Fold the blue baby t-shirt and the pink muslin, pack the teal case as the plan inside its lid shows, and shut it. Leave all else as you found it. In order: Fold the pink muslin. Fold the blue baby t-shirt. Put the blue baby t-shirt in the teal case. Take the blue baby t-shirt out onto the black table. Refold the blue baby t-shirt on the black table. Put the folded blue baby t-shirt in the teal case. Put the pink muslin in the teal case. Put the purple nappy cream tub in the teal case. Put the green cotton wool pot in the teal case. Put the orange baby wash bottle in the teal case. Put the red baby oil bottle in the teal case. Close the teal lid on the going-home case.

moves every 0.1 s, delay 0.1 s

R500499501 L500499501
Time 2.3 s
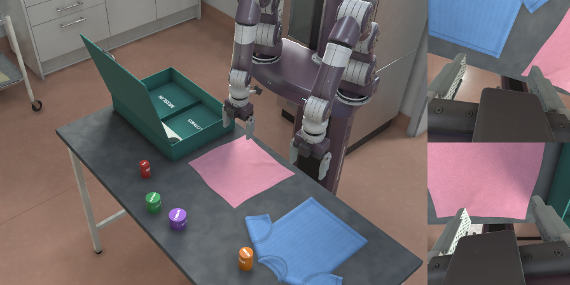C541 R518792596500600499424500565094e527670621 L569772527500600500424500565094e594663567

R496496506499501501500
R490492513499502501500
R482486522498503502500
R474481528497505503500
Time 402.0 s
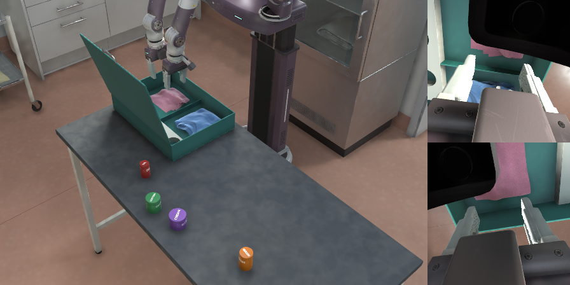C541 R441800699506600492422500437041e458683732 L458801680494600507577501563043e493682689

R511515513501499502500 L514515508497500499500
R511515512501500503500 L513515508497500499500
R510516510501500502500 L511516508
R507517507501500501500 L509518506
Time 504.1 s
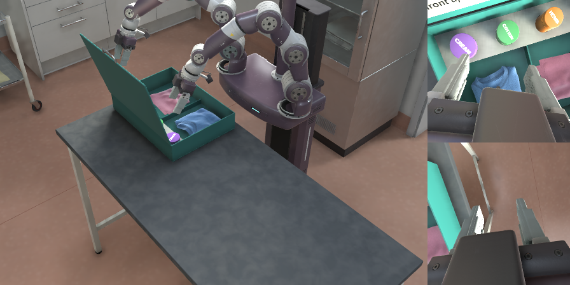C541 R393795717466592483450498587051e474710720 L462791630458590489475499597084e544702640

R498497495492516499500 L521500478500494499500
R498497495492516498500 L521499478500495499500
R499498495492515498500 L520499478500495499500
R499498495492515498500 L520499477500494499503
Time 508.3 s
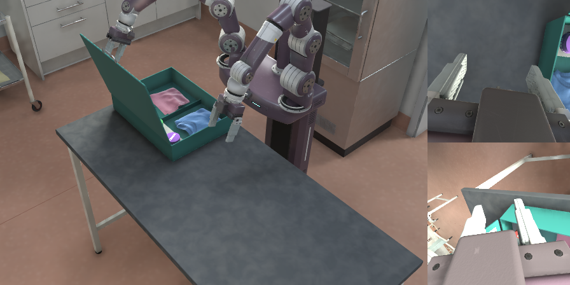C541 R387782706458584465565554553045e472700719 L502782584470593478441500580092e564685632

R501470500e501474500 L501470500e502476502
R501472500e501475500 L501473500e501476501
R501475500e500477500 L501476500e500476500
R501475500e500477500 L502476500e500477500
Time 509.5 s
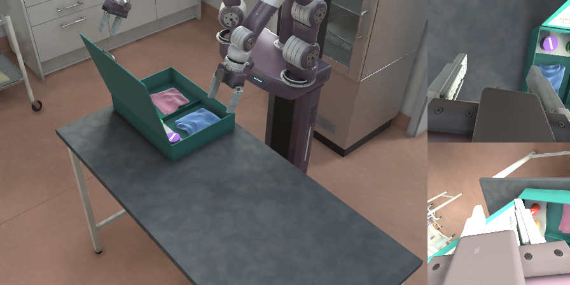C541 R387751706458584465565554553045e473669719 L502750584470593478441500580092e565656632

R501477500e499478500 L501478500e499478499
R501477500e500478500 L501478500e499478500
R502476500e500478500 L501477500e500478500
R502476500e500478500 L502476500e500478500
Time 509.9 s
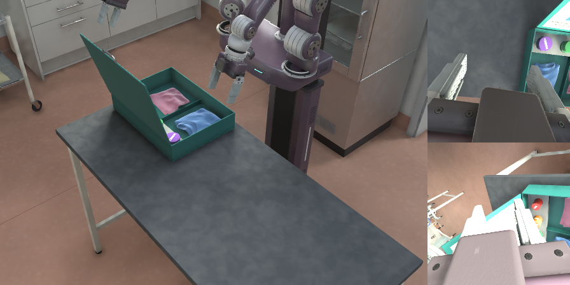C541 R387741706458584465565554553045e473660719 L502741584470593478441500580092e565646632

R502477500e500478500 L502477500e500478500
R501477500e499478500 L502478500e499478500
R501477500e500478500 L501477500e499478500
R501476500e500477500 L501477500e500477500
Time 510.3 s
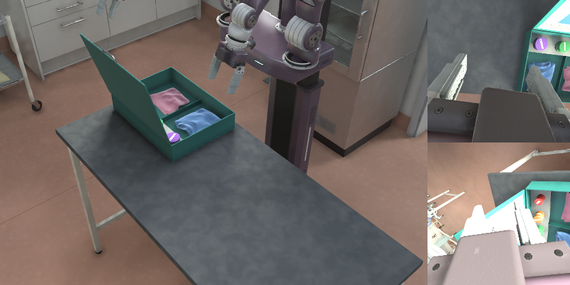C541 R387732706458584465565554553045e473651719 L502732584470593478441500580092e565637632

R502477500e500478500 L501478500e499478499
R502477500e500478500 L502477500e499478500
R502476500e500478500 L502477500e500478500
R501477500e500478500 L502478500e500478500
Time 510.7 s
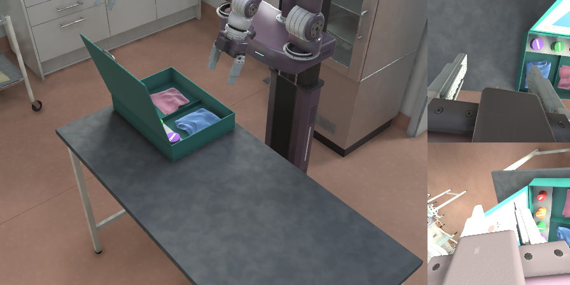C541 R387722706458584465565554553045e473641719 L502721584470593478441500580092e565627632

R501478500e499478500 L501479500e499478499
R501482500e498479500 L501483500e497479498
R502486500e498484500 L501487500e497483498
R502491500e499490500 L502491500e499490499
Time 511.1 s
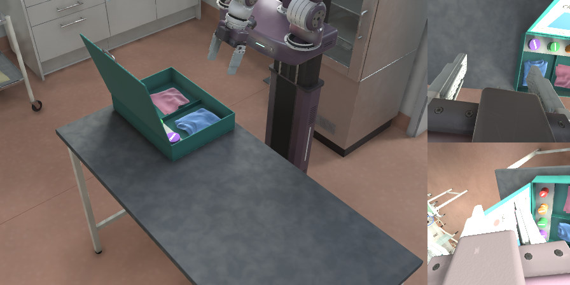C541 R387715706458584466565555553045e472633719 L502714584470593478441500580092e564619632

Le500496500
R502497500 L502497500
hold
hold
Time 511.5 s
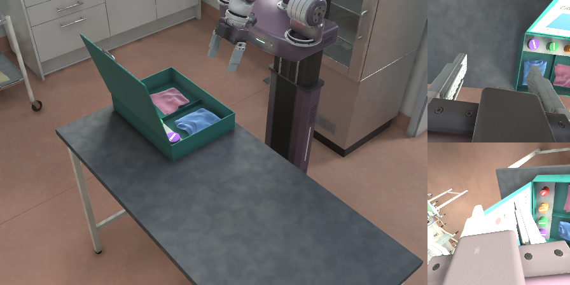C541 R387713706458584465565554553045e472632719 L502713584470593478441500580092e564618632

hold
B500504500
B499514501
B497526501
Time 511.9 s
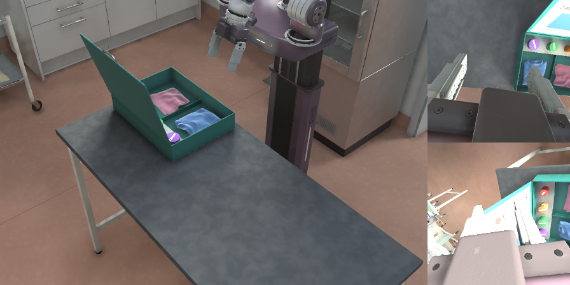C541 R388714705458584465565554553045e474632718 L503713583470593477441500580092e565618630

B495538501
B494549502
B494558502
B494562502
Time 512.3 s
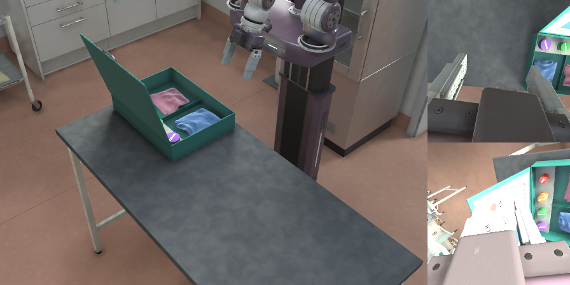C541 R403713689458584465564555554045e488631703 L519713568470593478440500580092e580618617

B493566502
B493565503
B493563502
B493558502
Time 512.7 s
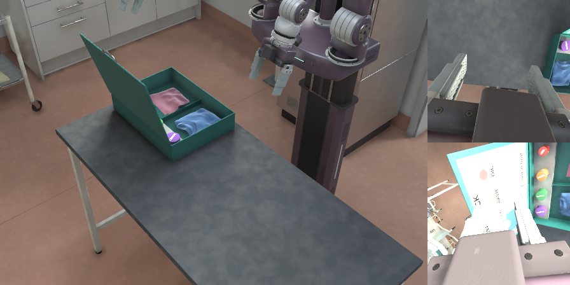C541 R422713669458584465564554554045e506632684 L539713548470593477440500580092e599618597

B494551502
B496541502
B497530501
B498517500
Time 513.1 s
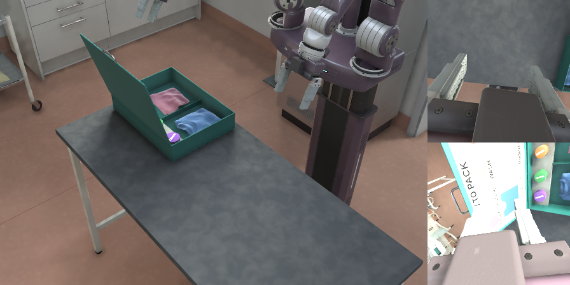C541 R436713655458584465564555555045e520632671 L553713535470593478439499579092e613618585

hold
hold
hold
hold
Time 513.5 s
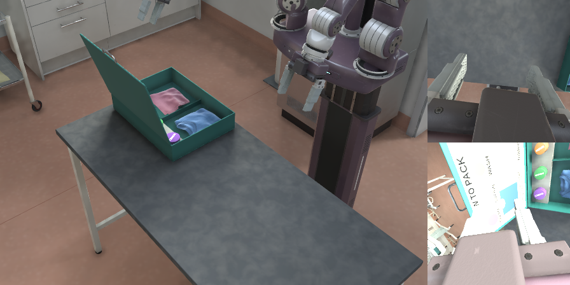C541 R436714655459584465564554554045e521632670 L553713535470593477439500580092e614618584

hold
hold
hold
hold
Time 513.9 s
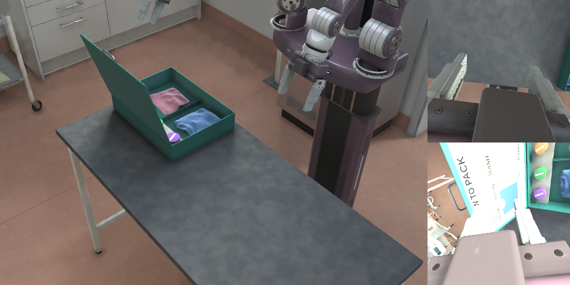C541 R436713655458584465564554554045e521632670 L553713534470593477439500579092e614618584

hold
R495500494
R489501485500500500497
R483502476
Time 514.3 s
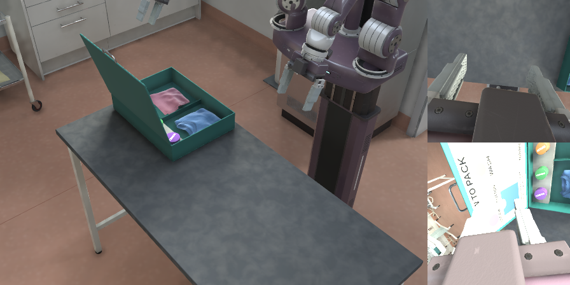C541 R434714652459584465564554554042e519633669 L553713535470593477439500579092e614618584

R478502471
R475502469500501501500
R475502469
R475502469
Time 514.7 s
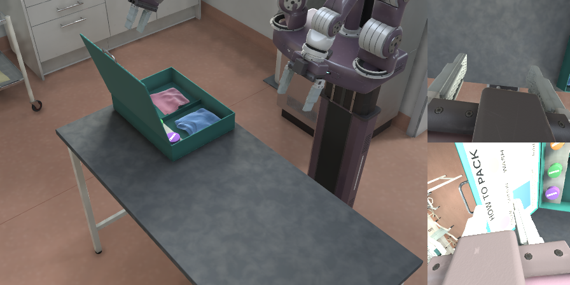C541 R423715640459584465565554554042e511638663 L553713535470593477439500579092e614618584

R475501470500500501497
R476502470
R476502470499501501500
R481501475
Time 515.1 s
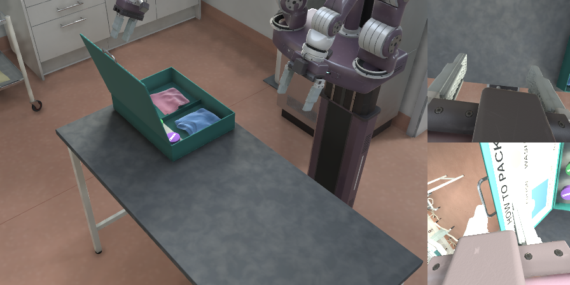C541 R413717627459584466565554554039e502647657 L553713535470593477439500579092e614618584

R487500483
R494499491
hold
hold
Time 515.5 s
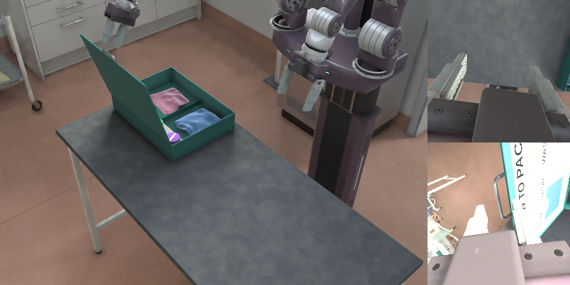C541 R409717622458584465565554553039e499651654 L553713535470593477439500579092e614618584

hold
R500501499501500500496
R499504498502500499487
R498506496502500497500
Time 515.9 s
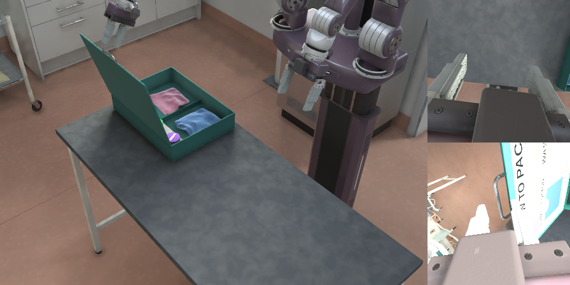C541 R408718622459585466565553554026e498652654 L553713535470593477439500579092e614618584

R497507495502500497495
R496508495502500498500
R497508496502500498500
R498508496
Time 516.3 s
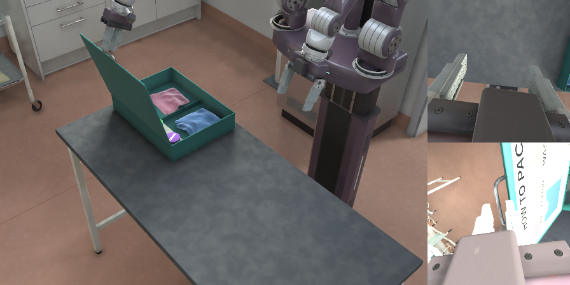C541 R406722620463587469567549556021e495658652 L553713535470593477439500579092e614618584

R498508496
R498507497
R499504498
hold
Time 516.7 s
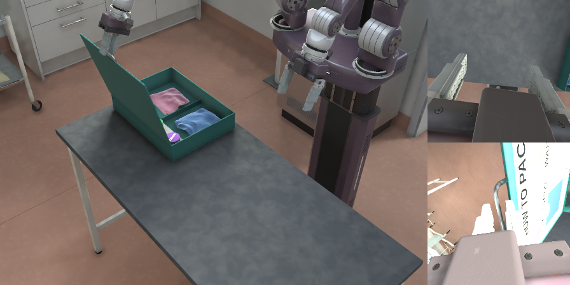C541 R405726618463588469568548556021e493662651 L553713535470593477439500579092e614618584

R501499500
hold
hold
R502499500500500500494
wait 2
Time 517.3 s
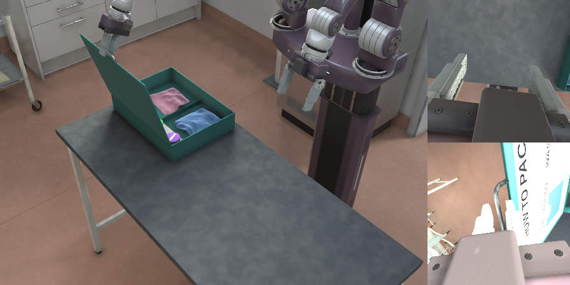C541 R405726618463588469568548556015e493662651 L553713535470593477439500579092e614618584

R502498501
R502498501500500501494
hold
R502499500500500500497
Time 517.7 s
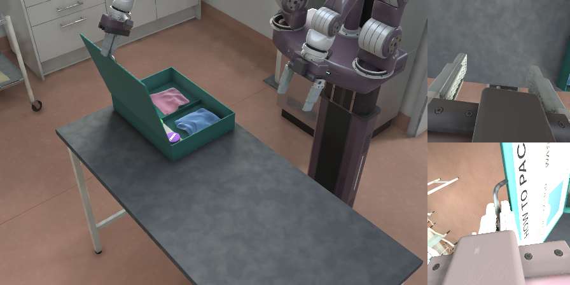C541 R405726618462587469567549556009e493662651 L553713535470593477439500579092e614618584

hold
R501498499500500500497
hold
hold
R502498500500500501504
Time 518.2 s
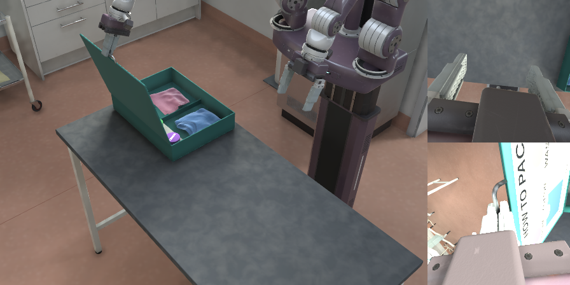C541 R405726618463588469568548555006e493662651 L553713535470593477439500579092e614618584

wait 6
R502498499
hold
hold
R505497502
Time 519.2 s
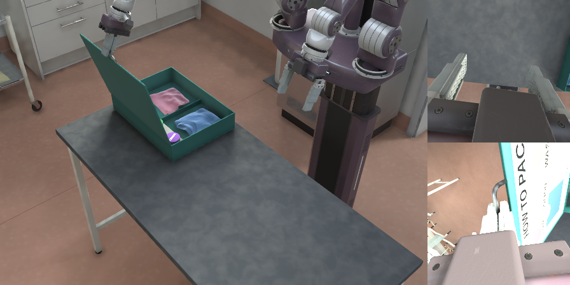C541 R405726619462587469568549555006e493662651 L553713535470593477439500579092e614618584

R509495505
R514494509
R518493512499499501500
R521493514
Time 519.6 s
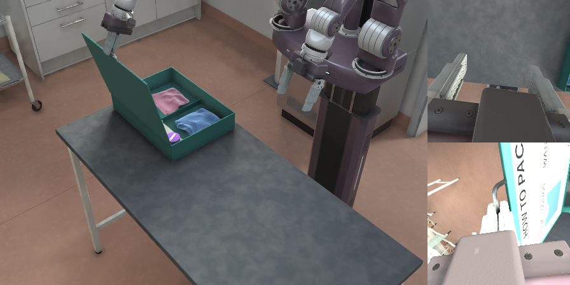C541 R408725621462587469567549555006e497655653 L553713535470593477439500579092e614618584

R524493516499500501500
R525494517499500501500
R527495518499500501500
R527496518499499501500
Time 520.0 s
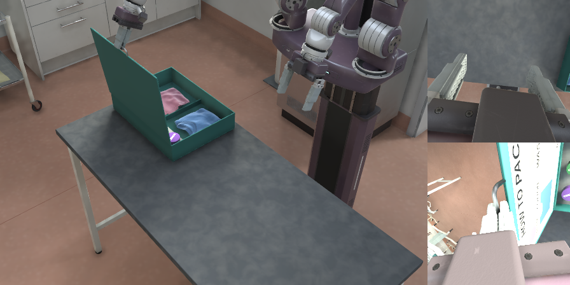C541 R417723629460585467566552554006e505645658 L553713535470593477439500579092e614618584

R527498518
R527499519499500501500
R528500519
R528502518499500501500
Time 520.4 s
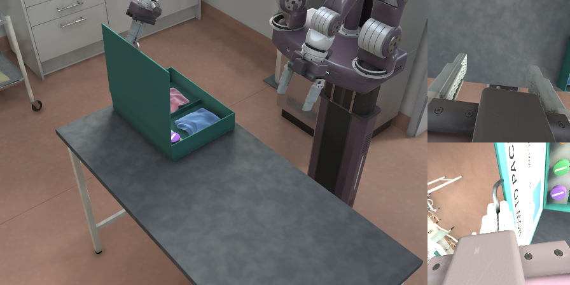C541 R427723637457584466565555553006e513638662 L553713535470593477439500579092e614618584

R527503517
R527504518499499500500
R527505517498499500500
R527507517498500501500
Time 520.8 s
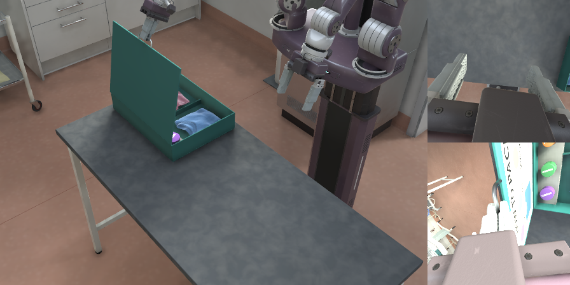C541 R437725645456583465564556553006e519636666 L553713535470593477439500579092e614618584

R527508517
R526509517499500500500
R526510516498499500500
R526511516498499501500
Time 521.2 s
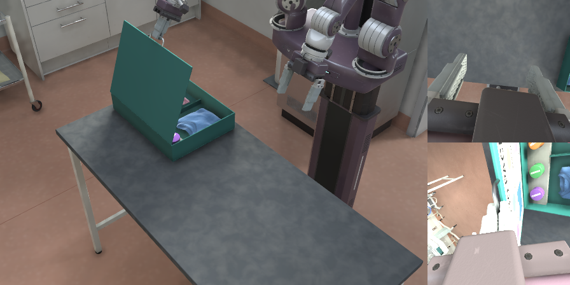C541 R447729653454581464563558552006e525636670 L553713535470593477439500579092e614618584

R525513516
R524514515498500500500
R524515514498500501500
R522515513
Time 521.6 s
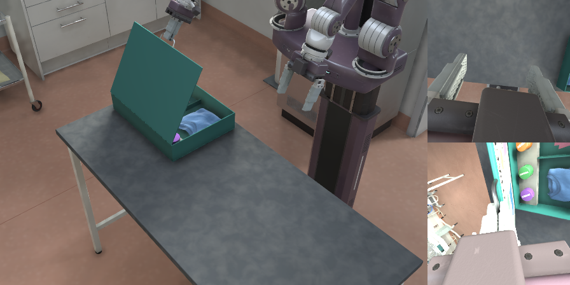C541 R456735661453580462561561551006e530638674 L553713535470593477439500579092e614618584

R519513511499500500500
R514510507499500500500
R511507504
R507503501
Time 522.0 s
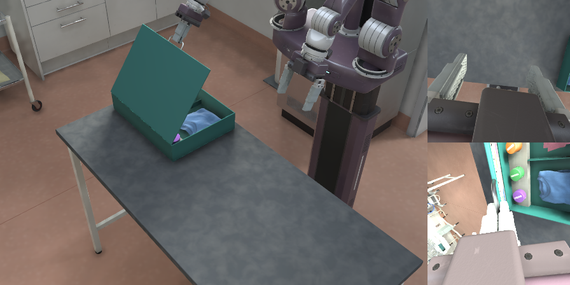C541 R462740666451579462560562550006e531641676 L553713535470593477439500579092e614618584

hold
hold
R506503500499499500500
R510507503
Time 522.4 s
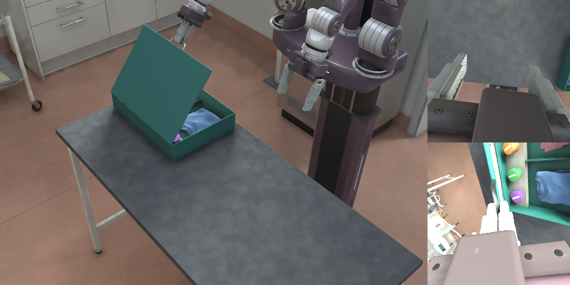C541 R463741666452579462561562550006e532641676 L553713535470593477439500579092e614618584

R513512507498499501500
R516516509
R518520511498500501500
R518522511
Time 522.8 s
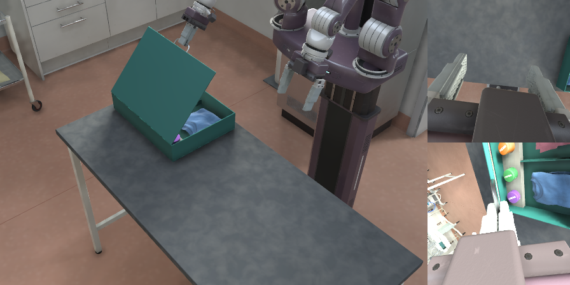C541 R468747670451577460559564550006e532646680 L553713535470593477439500579092e614618584

R518523511498500501500
R517524510
R516525509498500500500
R515525508498500500500
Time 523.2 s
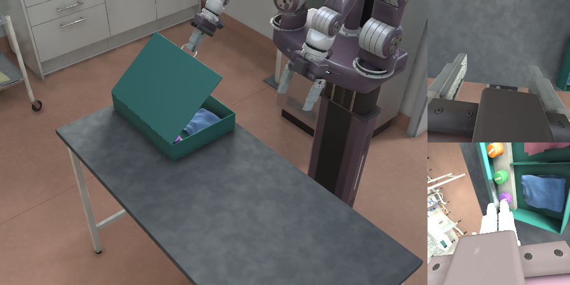C541 R474757676449575459558566549006e532653685 L553713535470593477439500579092e614618584

R515527508498500501500
R514527507e494521517
R513527507498500500500e490521520
R512528506498500500500
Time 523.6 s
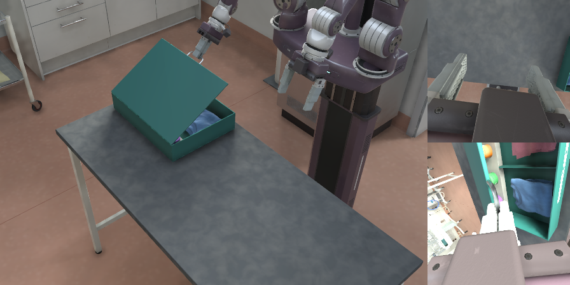C541 R480768680447574458556568547006e530663692 L553713535470593477439500579092e614618584

R511528505498500500500e492525519
R510529504498500500500e493526518 Le500500500
R509529504498500500500e495528515 Le500499500
R508529503498500500500e498529513 Le500498500
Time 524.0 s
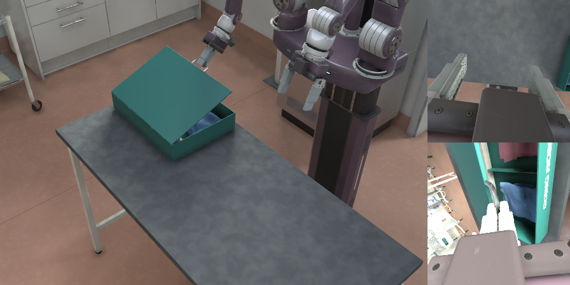C541 R484781683446572456555570546006e528674699 L553713535470593477439500579092e614618584

R507530502499501500500e498530511 Le500498500
R506530501499501500500
R505528500498500500500
R504524499498500500500
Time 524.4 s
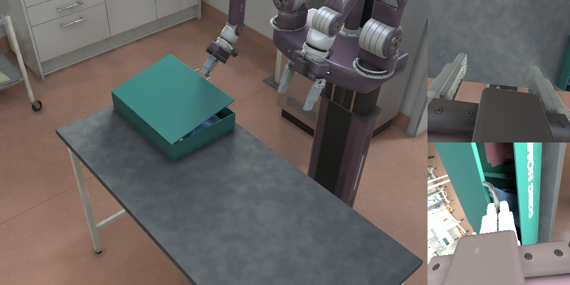C541 R486793685444570455553571545006e528687703 L553713535470593477439500580092e614617584

R503520499
R502517498499500500500
R502514498
R502511498498500500500
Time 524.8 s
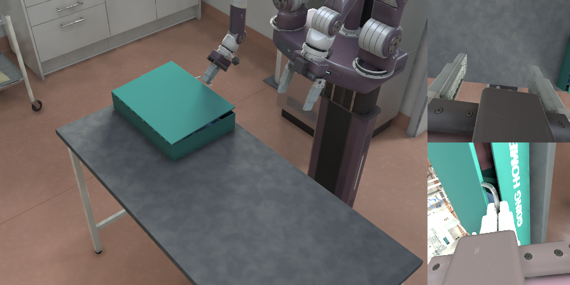C541 R487802686443569455552573545006e528695705 L553713535470593477439500579092e614617584

R502508498
R501506497
R501505497
R501503497
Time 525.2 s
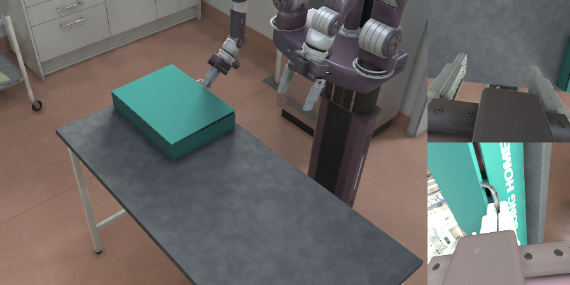C541 R487805686443568454552573544006e528698705 L553713535470593477439500579092e614617584

hold
hold
R501500497
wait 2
R501501497
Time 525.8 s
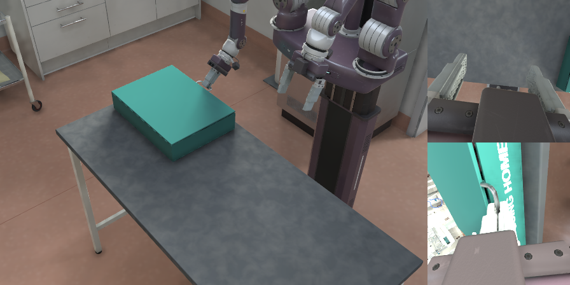C541 R487806686443568454552573544006e527698705 L553713535470593477439500579092e614617584

R501503498
R501503498
R501503498
hold
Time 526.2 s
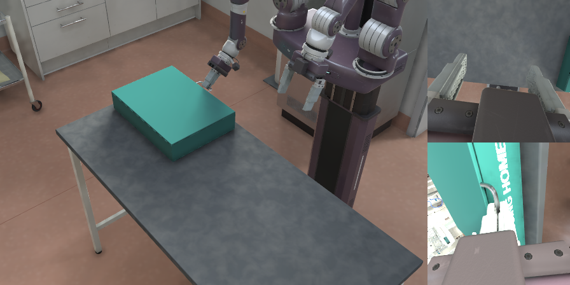C541 R487807686443568454552573544006e527699706 L553713535470593477439500579092e614617584

hold
hold
R502501498499500499510
R502500498499500499511
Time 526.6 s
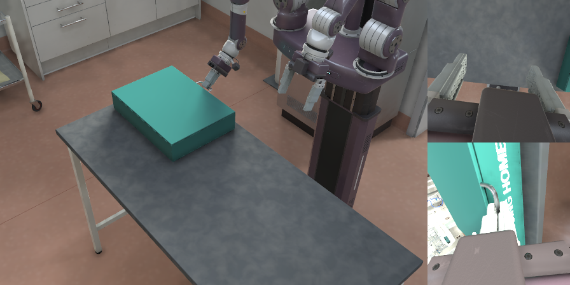C541 R487807686443568454552573544006e528700706 L553713535470593477439500579092e614617584

hold
R501498500
R504495502
R508490505500501500506
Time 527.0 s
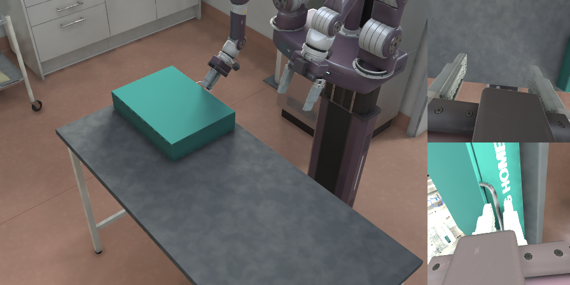C541 R487807686444568453552573543017e528699706 L553713535470593477439500579092e614618584

R511485508
R513480509500500500513
R512477508
R510475507500499500513
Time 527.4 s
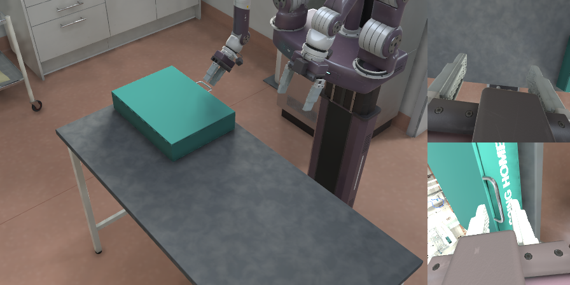C541 R492800690443568454553573543036e532691709 L553713535470593477439500579092e614617584

R508475505501499498500
R506474504502500497513
R505473503503500496500
R504473503504499495513
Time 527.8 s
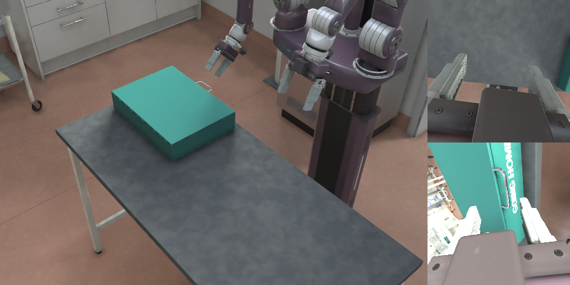C541 R495790692445571456555570545062e535679707 L553713535470593477439500579092e614617584

R504473502504499495500
R504473502504499495514
R504473502504500495500
R504474503504500495505
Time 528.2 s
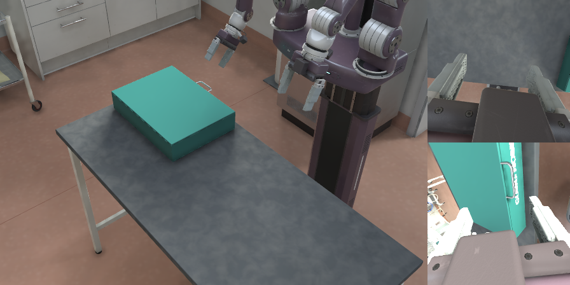C541 R497778693451578460560563549089e536665703 L553713535470593477439500579092e614617584

R503479502503499496500
R502485501502499497500
hold
R501497500
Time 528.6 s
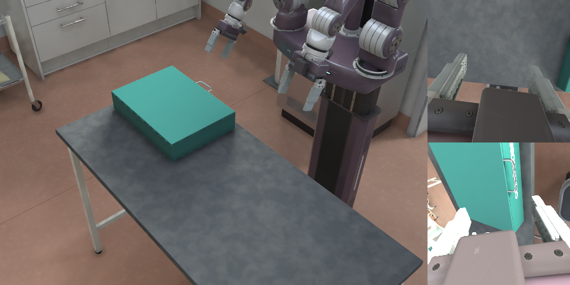C541 R498771694455582464563557552094e537657699 L553713535470593477439500579092e614617584

hold
hold
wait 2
R500500500
R499500500
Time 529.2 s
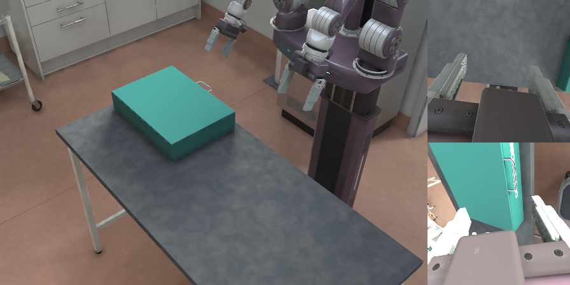C541 R498771694455582464563558552094e537658700 L553713535470593477439500579092e614617584

R499500500
hold
hold
hold
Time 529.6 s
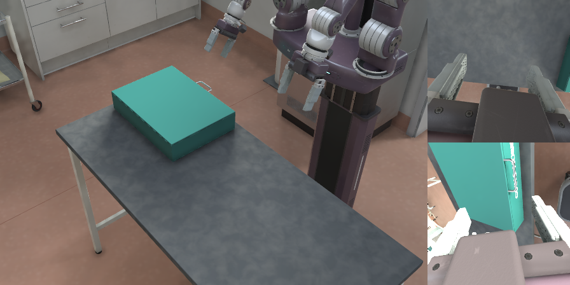C541 R497771694455582464563558552094e537658700 L553713535470593477439500579092e614617584

hold
hold
hold
hold
